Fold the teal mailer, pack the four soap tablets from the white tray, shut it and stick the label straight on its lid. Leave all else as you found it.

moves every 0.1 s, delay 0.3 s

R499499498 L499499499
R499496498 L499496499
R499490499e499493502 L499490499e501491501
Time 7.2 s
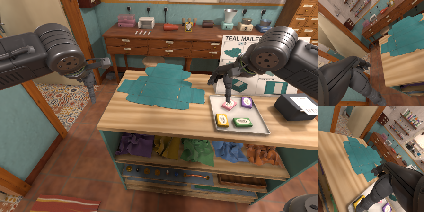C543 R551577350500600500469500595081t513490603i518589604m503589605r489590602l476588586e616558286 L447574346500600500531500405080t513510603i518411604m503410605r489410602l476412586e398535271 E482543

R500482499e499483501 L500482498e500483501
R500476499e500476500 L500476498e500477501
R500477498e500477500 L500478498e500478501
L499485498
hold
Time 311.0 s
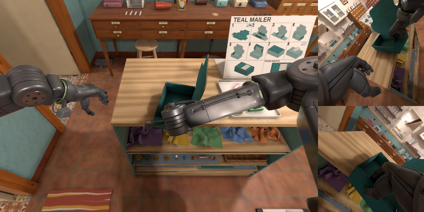C550 R510622332500600507503493600020t513521605i515554606m503553605r489550603l477549592e580552306 L450597329505600506439507421041t512488604i518434606m503434605r489433602l477432592e376554261 E500550

hold
hold
hold
hold
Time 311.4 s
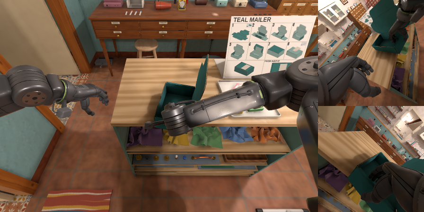C550 R510622332500600507503493600041t513512605i517566606m503566605r489565602l477567592e580552306 L450597329505600506439507421041t512488604i518434606m503434605r489433602l477432592e376554261 E500550

R501486499e495480501
R501473499e494462500
R500461499e493446498
R500459499e491444495
R501468499e493455494
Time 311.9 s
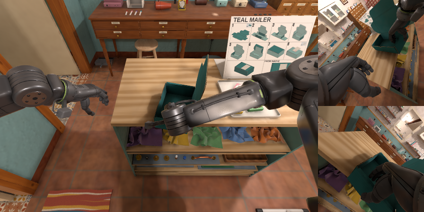C550 R510621331500600507503493600042t513512605i517567605m503566605r489567602l477568592e580552306 L450598329505600506439507421041t512488604i518434606m503434605r489433602l477432592e375554261 E500550

Re495473496
hold
R501497499
hold
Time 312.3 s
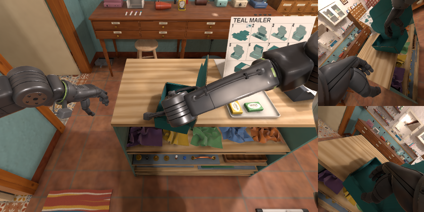C550 R510610332500600507503493600042t513512605i517567605m503566605r489567602l477568592e578536305 L450598329505600506439507421041t512488604i518434606m503434605r489433602l477432592e376554261 E500550

hold
R496476500500501500500e492473494
R492454502e486449486
R488435503501502500500e488443482
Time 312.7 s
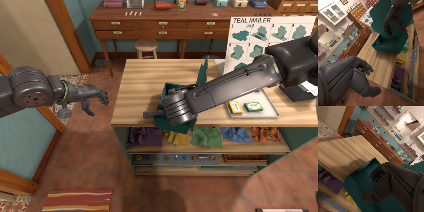C550 R509609331500600507503493600042t513512605i517567605m503566605r489567602l477568592e577533305 L450598329505600506439507421041t512488604i518434606m503434605r489433602l477432592e376554261 E500550

R488427503 L502499499
R494425502500498500500 L508500500
R502424503500495500500 L516502502
R509424503500492500500 L523503503500499500500
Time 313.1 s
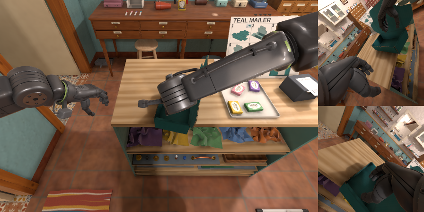C550 R507596332500600507504493600042t513512605i517567605m503566605r489567602l477568592e575522302 L450598329505600506439507421041t512488604i518434606m503434605r489433602l477432592e376554261 E500550

R516427503500491500500e530477470 L528503504
R536445503500490500500e546491468 L534504505500498500500
R558465504500489500500e563507463 L540505505500497500500
R578483504500488500500e576524458 L546507506500497500500e526506543
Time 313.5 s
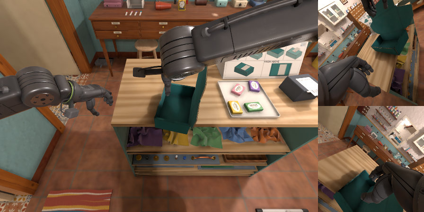C550 R507573334500600507499493600042t513512605i517567605m503566605r489567602l477568592e579511295 L454599330505600505440507421041t512488604i518434606m503434605r489433602l477432592e377555264 E500550

R588493505500488500500e578534452 L551508506500496501500e530507544
R592499504500488500500 L559509503501496501500e538510549
R591503503500487500500 L566511499501495500500e547513552
R590505503500486500500 L571512496501495500500e556516553
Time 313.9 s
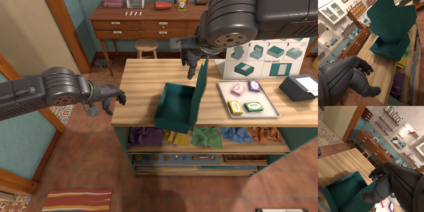C550 R524562335499600507488493599042t513512605i517567605m503566605r489567602l477568592e596511284 L466600332504600505442507419041t512488604i518434606m503434605r489433602l477432592e382556274 E500550

R590508503500485500500 L573513495501494499500e561517550
R588517505500482499500 L567513495501494499500
R586528507500479499500 L561513494501495499500
R583537509501477499500 L554513495500496500500e554505529
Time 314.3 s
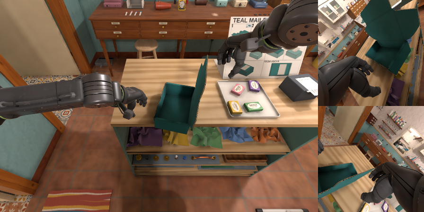C550 R551563337497600507474493596042t513512605i517567605m503566605r489567602l477568592e616524268 L485604333503600505446506416041t512488604i518434606m503434605r489433602l477432592e395560290 E500550

R578539509501477499500 L549513495500496500500e551493526
R558530507501483499500 L535509496e536490518
Le521493510
R514507500 L507501498
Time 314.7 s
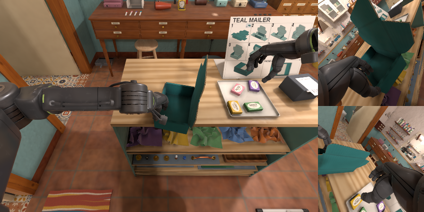C550 R577571339496600505454493588042t513512605i517567605m503566605r489567602l477568592e626539254 L503608331503600505450506413041t512488604i518434606m503434605r489433602l477432592e412565302 E500550

R502501499
hold
hold
hold
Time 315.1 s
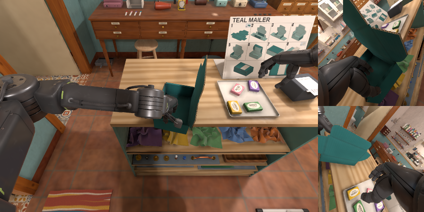C550 R588577341495600506444493582042t513512605i517567605m503566605r489567602l477568592e627544250 L510610331503600506452506412041t512488604i518434606m503434605r489433602l477432592e421562306 E500550

hold
L498499500
hold
R498499499
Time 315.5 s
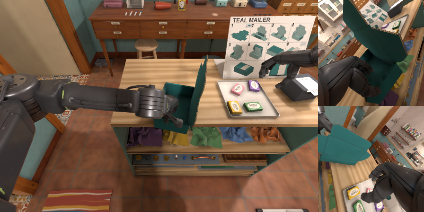C550 R588577341496600506444493582042t513512605i517567605m503566605r489567602l477568592e627544250 L510610331503600506452506412041t512488604i518434606m503434605r489433602l477432592e422562306 E500550

R498499499
hold
hold
L498511499
L498523498
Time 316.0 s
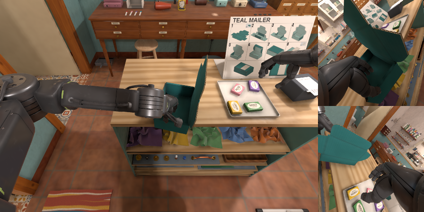C550 R588577341496600506444493582042t513512605i517567605m503566605r489567602l477568592e627544250 L510610331503600506452506412041t512488604i518434606m503434605r489433602l477432592e421562306 E500550

L498533498
L499536498
L499527498e503513498
hold
hold
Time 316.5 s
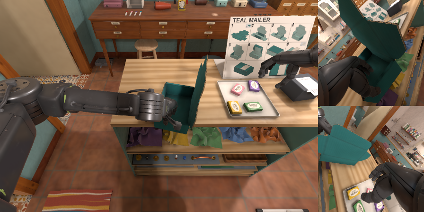C550 R588577341496600506444493582042t513512605i517567605m503566605r489567602l477568592e627544250 L510614331503600506452506412041t512488604i518434606m503434605r489433602l477432592e421565306 E500550

hold
L499500499
hold
Lt500497500i500503500m500503500r500503500l500502500
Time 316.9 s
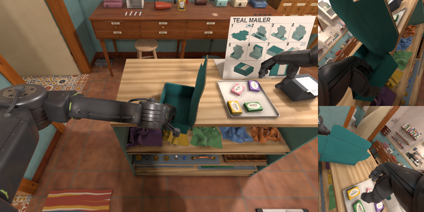C550 R588577341496600506444493582042t513512605i517567605m503566605r489567602l477568592e627544250 L510622331503600506452506412041t512488604i518434606m503434605r489433602l477432592e422568305 E500550

Lt500495500i500505500m500505500r500505500l500504500
Lt500495500i500506500m500505500r500505500l500504500
Lt500495500i500506500m500505500r500505500l500504500
Lt500496500i500506500m500505500r500505500l500504500
Lt500496500i500506500m500505500r500505500l500504500
Lt500496500i500507500m500505500r500505500l500505500
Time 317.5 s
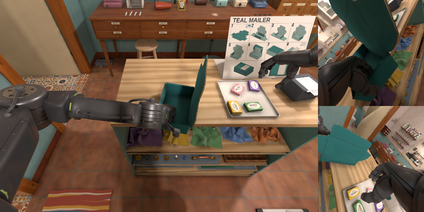C550 R588577341496600506444493582042t513512605i517567605m503566605r489567602l477568592e627544250 L510622331503600506452506412033t513484605i518438606m503438605r489438602l476435592e422568305 E500550

Lt500495500i500507500m500505500r500505500l500505500
Lt500495500i500507500m500506500r500505500l501506500
Lt500495500i500507500m500506500r500505500l501506500
Lt500495500i500507500m500506500r500505500l500506500
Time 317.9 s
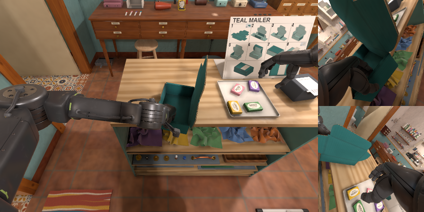C550 R588577341496600506444493582042t513512605i517567605m503566605r489567602l477568592e627544250 L510622331503600506452506412021t513479605i518446606m503444605r489444602l476440592e422568305 E500550

Lt500497500i500503499m500506500r500505500l500506500
Lt500500499m500506500r500505500l500506500
Lt500493498i500507498m500501499r500507500l500508500
Lt501483494i499513496m500502497r500508500l500508500
